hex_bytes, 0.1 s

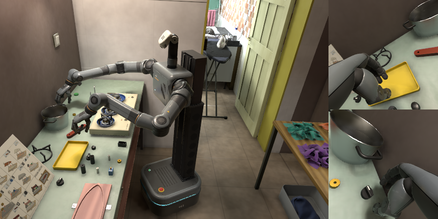R -699 877 1573, -3 100 -2, -75 -3 -66, 47, tips 17 15 124, 26 78 125, 6 78 125, -13 40 66. L -422 793 1113, 1 100 0, 98 -1 19, 22, tips 16 -28 123, 25 -66 125, 6 -66 124, -13 -40 66. Base. Camera 1762, 2 50 87, 100 -4 0

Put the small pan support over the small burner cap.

84C81F85580080080083A800800800800800800800800800800800800800800800800800800C52800800800800800800800800800800800800800800800
